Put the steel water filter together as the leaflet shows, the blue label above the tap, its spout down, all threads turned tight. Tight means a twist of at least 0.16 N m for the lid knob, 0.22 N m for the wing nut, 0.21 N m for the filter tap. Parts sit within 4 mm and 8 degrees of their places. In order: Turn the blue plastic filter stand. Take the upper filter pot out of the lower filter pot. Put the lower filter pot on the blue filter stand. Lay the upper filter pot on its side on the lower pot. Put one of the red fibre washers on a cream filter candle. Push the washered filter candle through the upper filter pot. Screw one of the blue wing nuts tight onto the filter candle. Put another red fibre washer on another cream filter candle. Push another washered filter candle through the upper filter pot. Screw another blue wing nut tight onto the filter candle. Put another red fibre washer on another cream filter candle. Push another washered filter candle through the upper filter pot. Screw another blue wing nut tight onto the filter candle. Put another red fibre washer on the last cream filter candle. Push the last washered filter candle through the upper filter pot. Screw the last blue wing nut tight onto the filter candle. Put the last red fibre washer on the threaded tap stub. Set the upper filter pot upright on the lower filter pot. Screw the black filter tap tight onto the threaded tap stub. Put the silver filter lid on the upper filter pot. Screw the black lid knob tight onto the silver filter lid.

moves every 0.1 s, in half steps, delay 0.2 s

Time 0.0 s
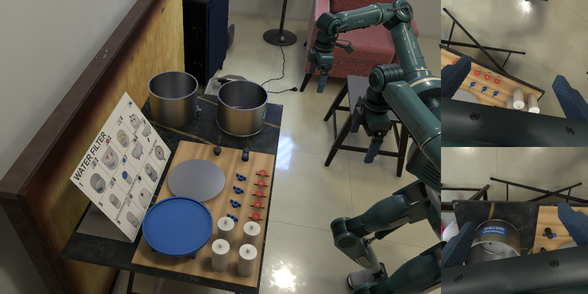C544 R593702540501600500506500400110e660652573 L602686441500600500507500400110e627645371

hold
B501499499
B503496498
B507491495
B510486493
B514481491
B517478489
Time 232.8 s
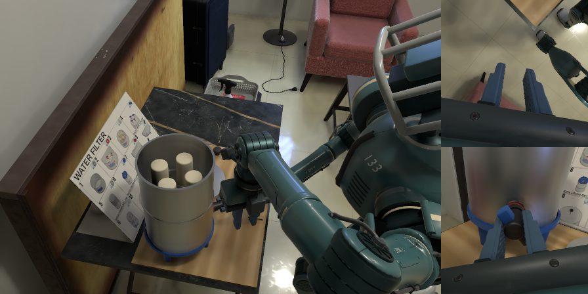C544 R509748437408500460462475589023e620724495 L519682372498600498595503531026e544611304

R500500500446498478500
R500500500446498478500
R502500500453498480500
R502500500473498488500
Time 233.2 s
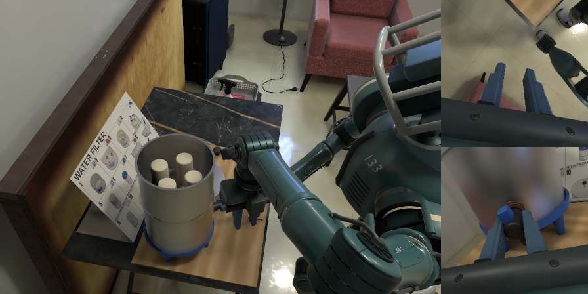C544 R509748437408500461461519590023e617722497 L520682372498600498595503531026e544611304

hold
R500498500
hold
R500498500498500498517
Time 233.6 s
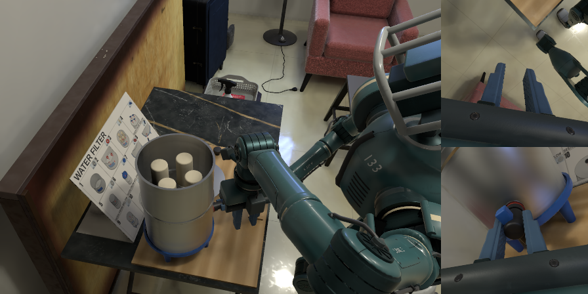C544 R509748437408500460464541584023e616721499 L519682372498600498595503531026e544611304

hold
hold
hold
R512500503
R537500513
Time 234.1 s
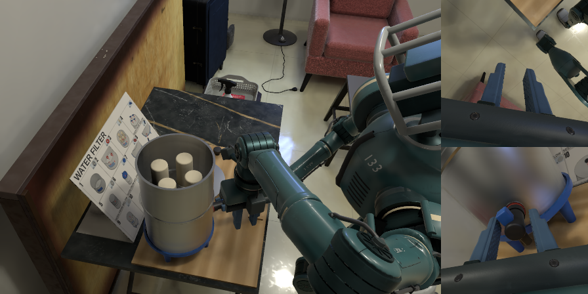C544 R509748437408500460464542584040e616721499 L520682372498600498595503531026e544611304

R558500525
R566500531500500498500
R554498532500502494500
R526494528501504488500
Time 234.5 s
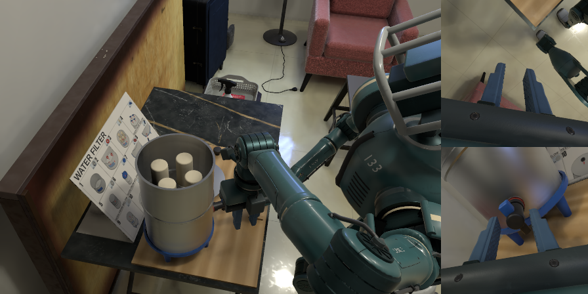C544 R516748439408501460464542584040e621718503 L520682372498600498595503531026e544611304

R502492522503504484500e534496497
R492492519503504482500e535508483
R492490519501504484500e525504488
R492486519501504486500e501486514
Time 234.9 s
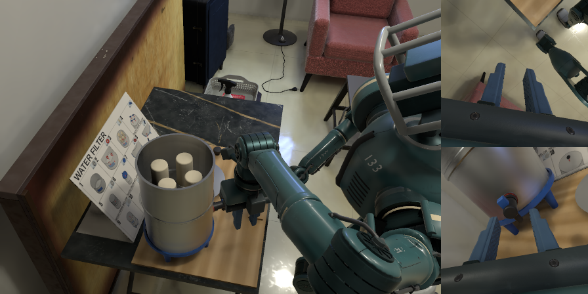C544 R522747446408508462469543585040e629713506 L520682372498600498595503531026e544611304

R491486517501504482500e471464542
R486488521504506476500e443442564
R484490527504508472500e430430567
R484490531504508470500e435430557
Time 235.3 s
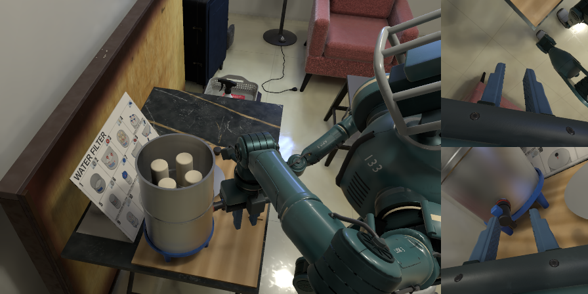C544 R520744449408520465477545586040e629710509 L520682372498600498595503531026e544611304

R483488535505508468500e440432545
R479486538505510462500
R475488542505512456497
R470494544506512452500
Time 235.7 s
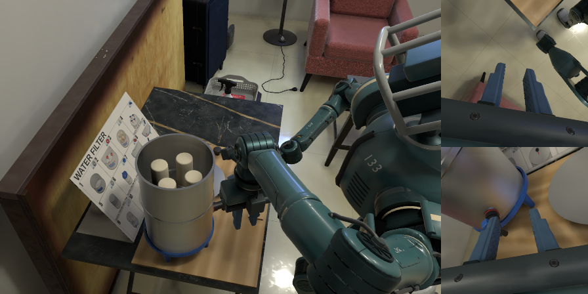C544 R517742456413540471492545589040e616696521 L520682372498600497595503531026e544611304

R468500546506512452500
R464508543506512450500
R460516543506514446495
R456526543506514446500
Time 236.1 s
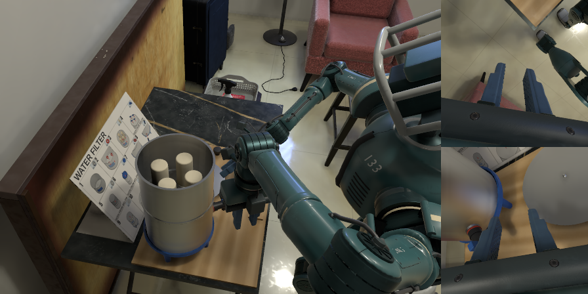C544 R510741465428567482514540591037e603684525 L520682372498600497595503531026e544611304

R455536541504514446497
R451542540506514446500
R451544538506514448496
R455540537506512452500
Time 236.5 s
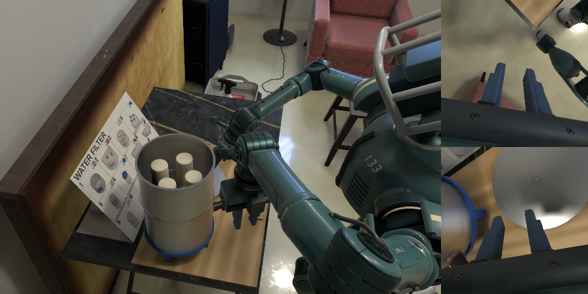C544 R501746474458590491535525590029e586682520 L520682372498600497595503531026e544611304

R461536533505512456500
R470528528505510464500
R485514515503506482500
hold
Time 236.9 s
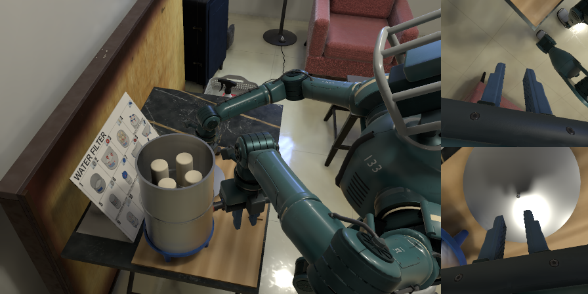C544 R491755482492600498549506587025e565684506 L520682372498600497595503531026e544611304

hold
hold
hold
R500534502502500500500
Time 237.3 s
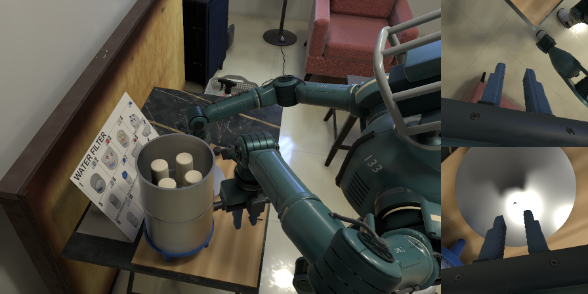C544 R489756484500600499551500586025e560684501 L520682372498600497595503531026e544611304

R500566502
R500568502
R498548502
R500524500
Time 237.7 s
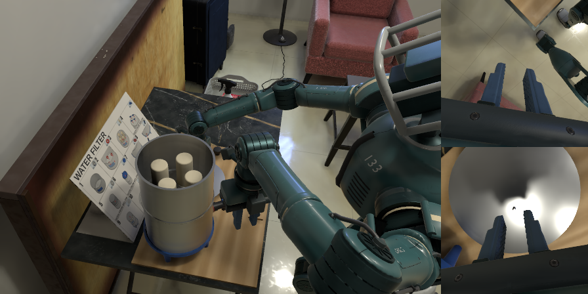C544 R489763484500600500551500586025e560687498 L520682372498600498595503531026e544611304

hold
hold
hold
R500500500500500500475
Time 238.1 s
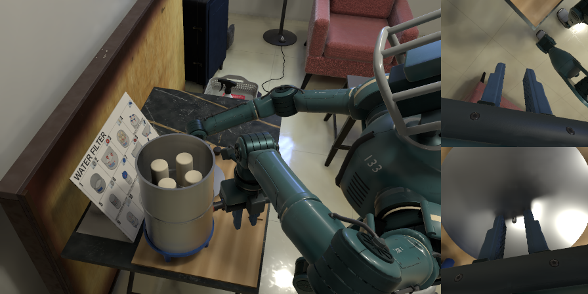C544 R489769484500600500551500586025e559690496 L520682372498600498595503531026e544611304

hold
hold
hold
hold
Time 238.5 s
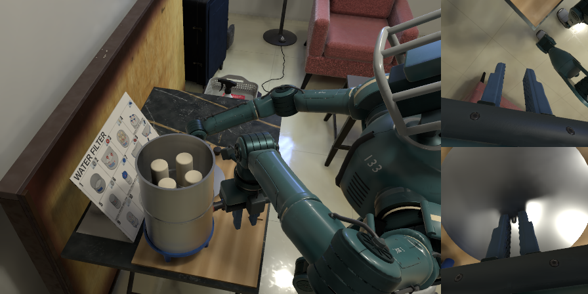C544 R489769484500600500551500586007e559690496 L520682372498600498595503531026e544611304

hold
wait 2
R500478500
R500452500
R498422502
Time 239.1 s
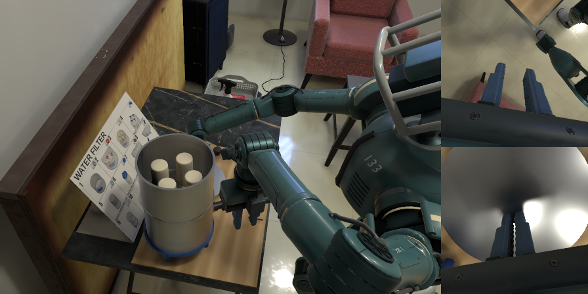C544 R489769484500600500551500586005e559690496 L519682372498600498595503531026e544611304

R500406502e506454531
R502396504e504448530
R502392504
R502392504
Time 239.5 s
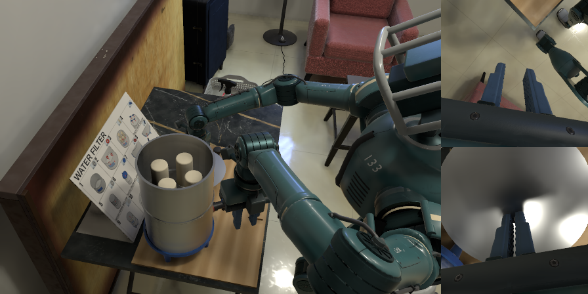C544 R489752484500600500551500586005e561683501 L519682372498600498595503531026e544611304

R502390504
R502388504
R502390504
R500392504
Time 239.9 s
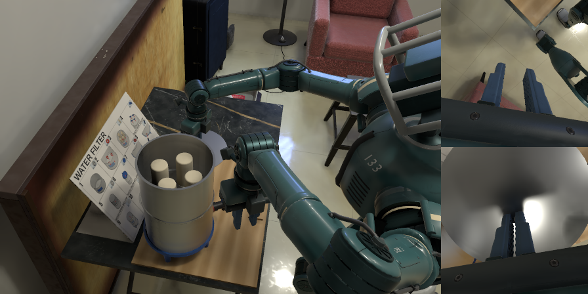C544 R490729485500600500551500586005e562674506 L519682372498600497595503531026e544611304

R500392504e494446502
R502390504
R502392504
R500392502
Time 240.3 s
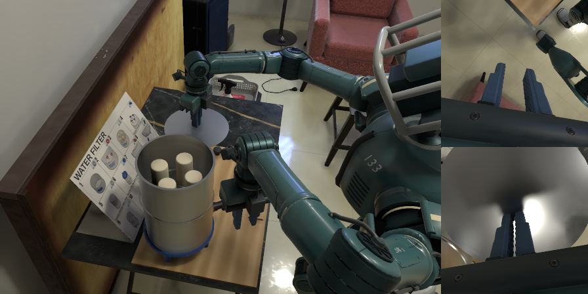C544 R490706486500600500551500586005e561664507 L519682372498600497595503531026e544611304

R500394498e489440485
R496404478e486434477
R494418455e482432469
R487446433e479454462
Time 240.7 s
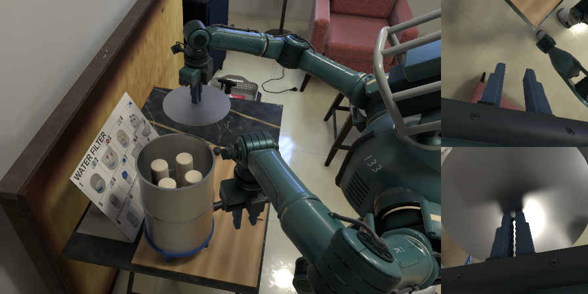C544 R490684486500600500551500586005e559652505 L519682372498600497595503531026e544611304

R484472419e471474458
R483494412e469490455
R485502411
R485504411
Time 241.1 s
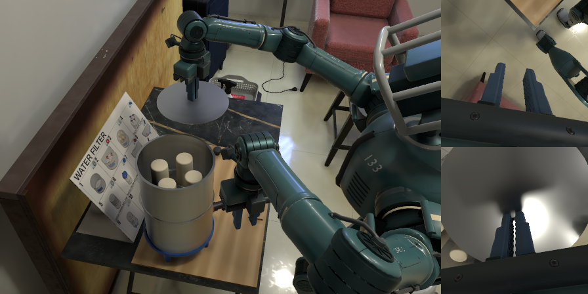C544 R487674471500600500551500586005e555642498 L519682372498600497595503531026e544611304

R485504411
R483504412
R483502410
R485502411
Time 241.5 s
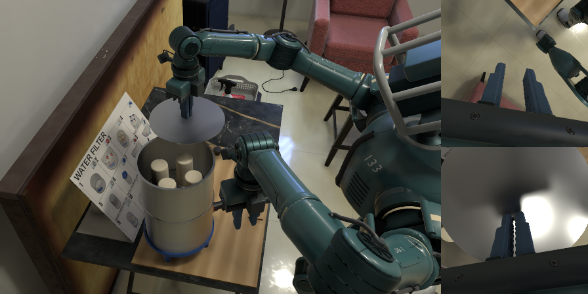C544 R484675452500600501551500586005e548642487 L519682372498600497595503531026e544611304

R485502411e477490430
R485504413e480490426
R484502419500500500500e486494425
R492502449
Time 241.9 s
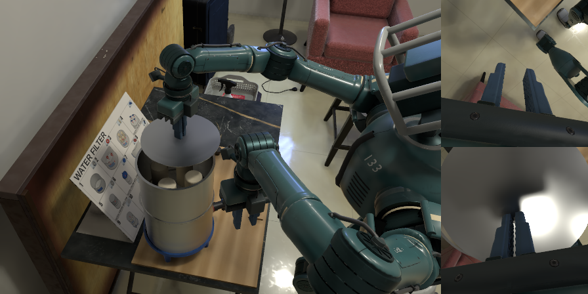C544 R481676433500600501551500586005e543641473 L519682372498600497595503531026e544611304

R497500482
hold
hold
hold
